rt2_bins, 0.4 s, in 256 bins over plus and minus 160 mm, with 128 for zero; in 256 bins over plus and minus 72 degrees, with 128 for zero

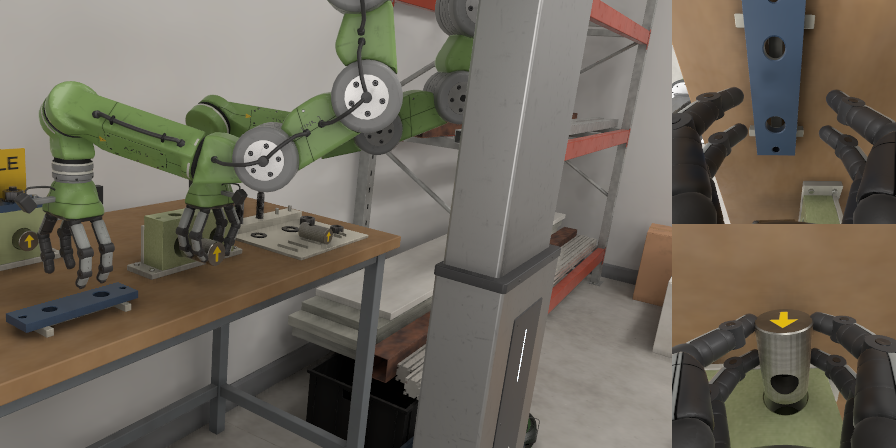R 411 147 53, -1 -1 -100, -1 100 -1, 41, tips 18 -28 146, 18 29 146, -18 29 146, -18 -28 146. L 436 415 68, 0 0 -100, 100 0 0, 70, tips 18 44 147, 18 -42 147, -18 -42 147, -18 43 147. Base. Camera -428 957 426, 54 -80 -25, -81 -58 9

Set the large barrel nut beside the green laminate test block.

0 130 128 127 128 127 128 203 128 128 128 128 128 128 128 128 128 128 128 128 128 128 128 128 128 128 113 128 128 128 128 128 128 128 128 128 128 128 128 128 128 128
